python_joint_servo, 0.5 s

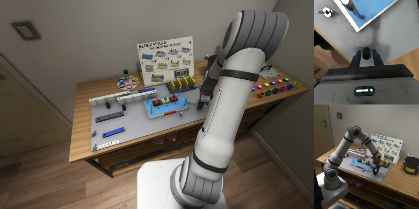R joints 24 29 118 0 34 -96, 483 -186 42, 0 1 -100, 95 -30 -1, 36. Torso joints 452. Base. Camera 0 142 678, 63 -6 -77, -10 -99 0
arm.servo_j([0.416, 0.507, 2.052, 0.007, 0.588, -1.684])
arm.gripper.move(0.036)
torso.move(0.452)
base.move(0.000, 0.000, 0.000)

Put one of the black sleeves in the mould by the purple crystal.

arm.servo_j([0.416, 0.508, 2.051, 0.007, 0.588, -1.684])
arm.gripper.move(0.017)
